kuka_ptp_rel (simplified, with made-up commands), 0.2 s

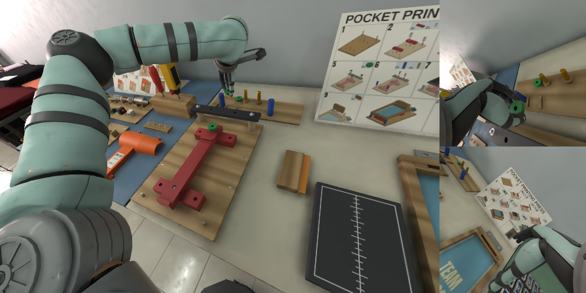R joints 108 91 -62 106 124 -89 51, 540 -272 1085, 0 0 -100, 94 34 0, 81, tips 13 -10 103, 18 89 104, 3 90 105. L joints 122 76 -103 93 105 -100 127, 619 364 968, 1 1 -100, -58 -81 -1, 22, tips 14 -21 104, 20 -55 105, 6 -56 105. Torso joints 144. Base. Head 36 35. Camera 201 52 1252, 49 49 -72, 57 -81 -16

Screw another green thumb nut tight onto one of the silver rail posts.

R: PTP_REL {A1 -0.12, A2 -0.03, A3 -0.04, A4 0.04, A5 -0.11, A6 0.12, A7 -0.02}
L: PTP_REL {A1 1.18, A2 5.56, A3 -1.99, A4 3.62, A5 2.06, A6 -4.51, A7 6.41}
L: GRIP(6.8)
